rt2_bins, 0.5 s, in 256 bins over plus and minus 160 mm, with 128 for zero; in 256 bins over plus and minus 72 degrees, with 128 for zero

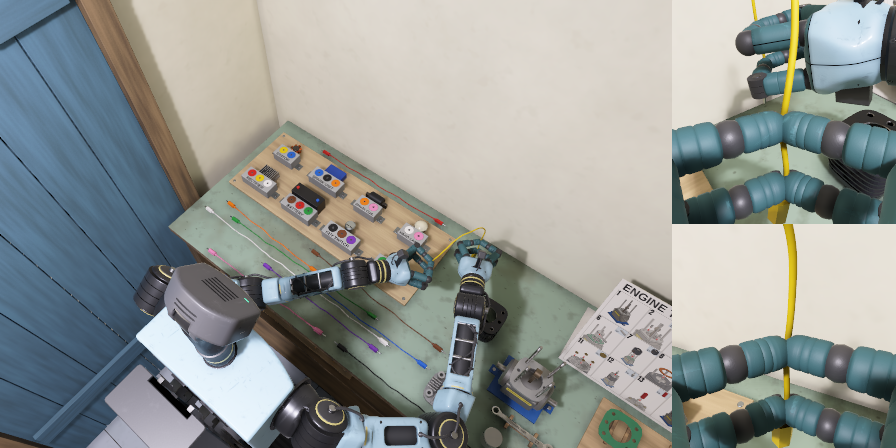R 724 -243 203, 91 37 -21, 38 -93 0, 0, tips 19 -4 109, 19 7 109, -19 6 110, -19 -5 110. L 592 -183 203, 77 -60 -21, -61 -79 0, 0, tips 19 5 109, 19 -6 110, -19 -5 110, -19 6 111. Base. Camera -23 -397 1408, 39 35 -85, 63 -78 -3

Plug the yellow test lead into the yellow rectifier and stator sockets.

0 128 128 128 128 128 128 255 128 128 128 128 128 128 128 128 128 128 128 128 128 128 128 128 128 128 255 128 128 128 128 128 128 128 128 128 128 128 128 128 128 128
